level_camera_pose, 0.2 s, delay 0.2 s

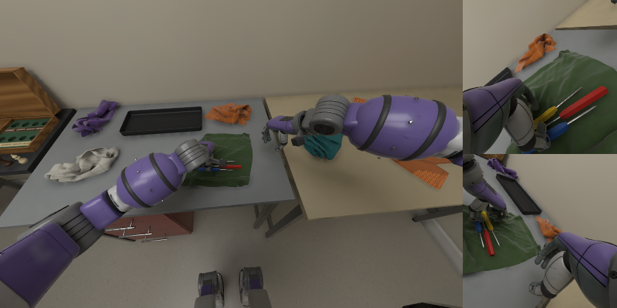R 146 428 347, 0 100 0, -57 0 82, 34, tips 15 22 124, 24 72 126, 6 71 125, -10 40 66. L -84 527 331, 0 100 0, -3 0 -100, 15, tips 17 -26 107, 17 -68 108, 7 -44 72, -10 -40 64. Base. Head -5 55. Camera 1340, 0 82 57, 100 0 0
R537607337500600500443500582034t500500500i500500500m500500500r500500500 L479632333500600500497500400015t500500500i500500500m500500500r500500500 B500500500 E500500

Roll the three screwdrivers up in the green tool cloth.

R536607336500600500442500582034t500499500i500501499 L479631333500600500496500400015m500500502r500500501
